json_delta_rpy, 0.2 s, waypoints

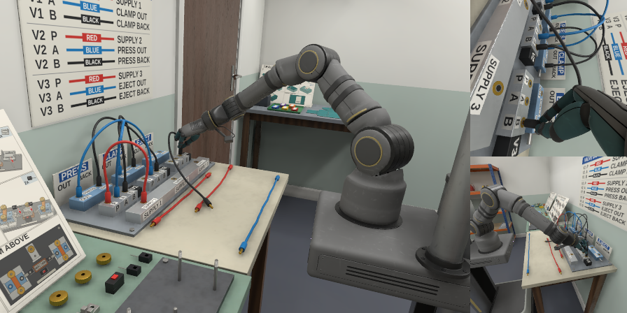R 635 -205 72, 55 -31 -77, 63 76 14, 0, tips 13 29 105, 14 44 106, 6 37 58. Base. Camera 173 791 402, 25 -92 -31, -96 -29 7

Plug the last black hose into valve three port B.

{"arm": {"position": {"x": -2.0, "y": -0.6, "z": -14.9}, "rotation": {"roll": 0.0, "pitch": 0.1, "yaw": 0.0}, "thumb": {"thumb_x": 0.9, "thumb_y": 9.3, "thumb_z": -2.9}, "index": {"index_x": 1.1, "index_y": -8.7, "index_z": -3.9}, "middle": {"middle_x": 0.0, "middle_y": 0.0, "middle_z": 0.2}}}
